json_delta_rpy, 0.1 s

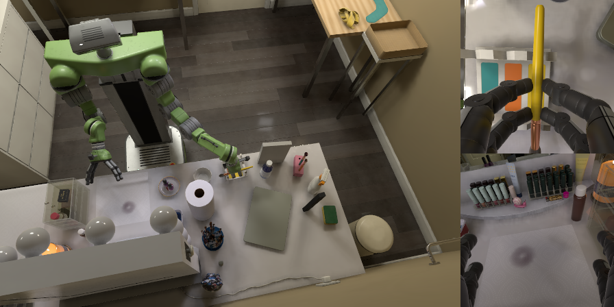R 474 -125 181, 86 0 -52, -7 -99 -12, 126, tips 18 -74 147, 18 74 147, -18 74 147, -18 -74 146. L 491 526 72, -2 21 -98, 100 7 0, 5, tips 19 10 147, 18 -11 146, -18 -11 146, -18 10 146. Base. Camera 1030 347 1472, -42 11 -90, 18 98 3

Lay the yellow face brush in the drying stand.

{"left": {"position": {"x": 0.3, "y": 0.1, "z": -4.8}, "grip": 0.00}}
